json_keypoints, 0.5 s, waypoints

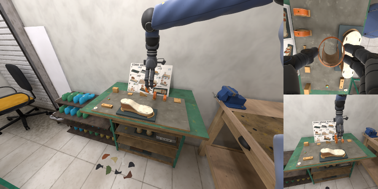R 732 -179 215, 0 -1 -100, -90 43 0, 57, tips 0 -40 176, 15 40 178, -15 40 178. Base. Head -9 30. Camera 145 -19 474, 85 -14 -50, -16 -99 0
{"arm": {"points": [732.0, -178.0, 334.8, 767.0, -195.6, 215.0, 697.3, -162.7, 214.6], "thumb": [0.0, -40.1, 175.8], "index": [15.2, 39.5, 177.9], "middle": [-15.2, 39.5, 177.9]}, "base": [0.0, 0.0, 0.000], "head": [-0.164, 0.519]}

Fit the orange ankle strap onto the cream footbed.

{"arm": {"points": [716.3, -39.5, 328.8, 743.7, -52.8, 208.5, 687.0, -26.0, 209.0], "thumb": [0.0, -9.7, 166.2], "index": [15.2, 14.9, 171.2], "middle": [-15.2, 14.9, 171.2]}, "head": [-0.162, 0.521]}
